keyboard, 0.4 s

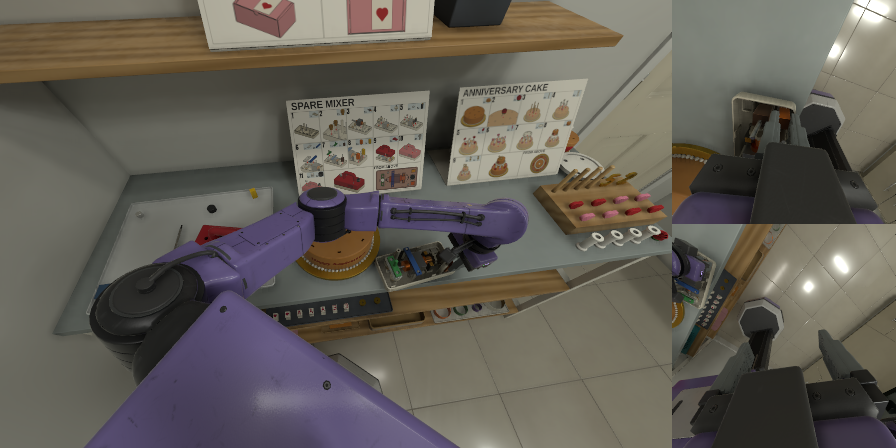R 424 249 13, 0 100 0, 86 0 -52, 94. L 304 575 277, -2 100 6, 27 7 -96, 15. Base. Head 31 55. Camera 624, 0 82 57, 100 0 0

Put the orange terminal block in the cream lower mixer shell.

L> f2 x3
